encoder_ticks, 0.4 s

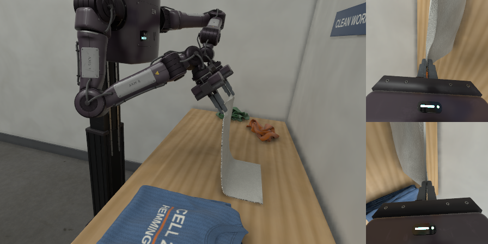R joints 4 17 -25 125 -19 -85 -45, 495 -95 1142, 62 5 -78, 78 7 62, 3. L joints 99 44 -112 128 -70 -44 85, 477 158 1144, 63 5 -78, -78 -6 -63, 4. Torso joints 939. Base. Camera 630 -850 1372, -33 88 -36, 93 37 7
2095,2246,1760,3474,1837,1076,1535,3,3171,2549,769,3503,1250,1548,3014,4,939,0,0,2048

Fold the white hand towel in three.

2018,2286,1743,3499,1843,1083,1561,0,3119,2532,738,3525,1255,1527,3055,1,939,0,0,2048
